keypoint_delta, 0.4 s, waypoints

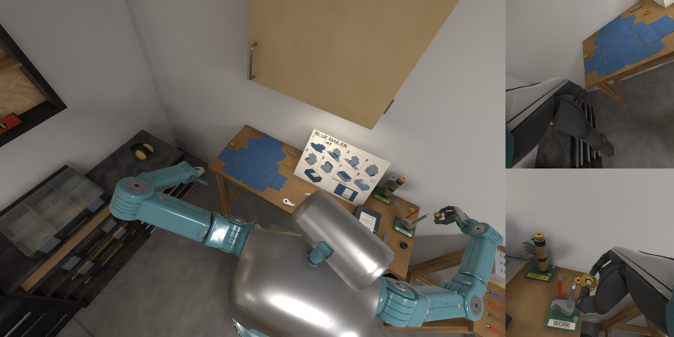R 890 945 411, -30 90 32, 72 0 69, 16, tips 18 25 107, 17 67 108, 6 45 63. L -216 957 557, -2 98 -17, -11 -17 -98, 96, tips 15 12 123, 21 -106 124, 4 -106 125. Base. Camera 1149, 3 82 57, 100 -4 0

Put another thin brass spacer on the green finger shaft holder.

R479523516512502510490502489t500504498i501493497m500499501 L500500500 B500500500
